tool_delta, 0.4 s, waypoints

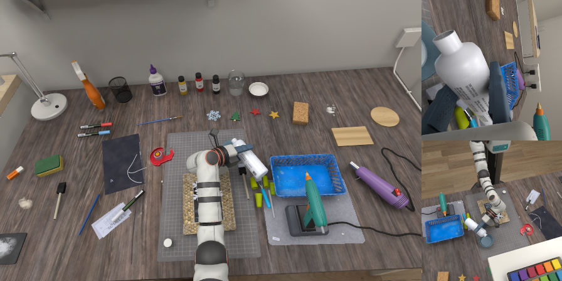R 89 740 471, 81 36 47, 35 -93 11, 48. Camera 847, -5 82 57, 100 6 0

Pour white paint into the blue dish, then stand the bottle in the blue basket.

R502501499499498495490
